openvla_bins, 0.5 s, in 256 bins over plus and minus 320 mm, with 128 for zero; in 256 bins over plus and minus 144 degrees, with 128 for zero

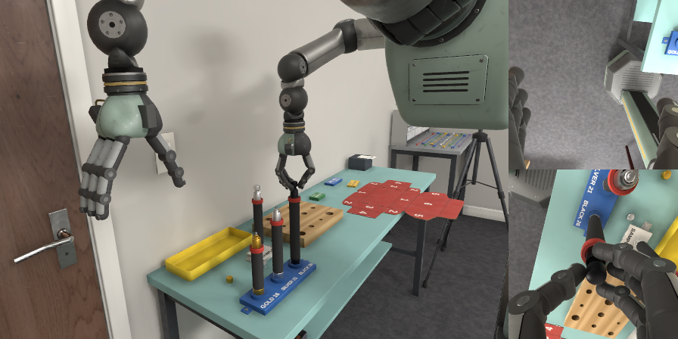R 116 39 939, 5 96 26, -98 -1 22, 20, tips 0 -16 145, 23 9 144, 0 22 148, -23 9 144. L -177 32 514, 4 97 26, 62 -23 75, 126, tips 0 76 145, 23 -74 147, 0 -74 147, -23 -74 147. Base. Camera 524, -4 -97 -26

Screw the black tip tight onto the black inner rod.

126 128 128 126 75 114 60 128 127 128 128 131 129 128 128 128 128 131 129 128 128 128 128 128 128 255 128 128 128 128 128 128 128 128 128 128 128 128 128 128 128
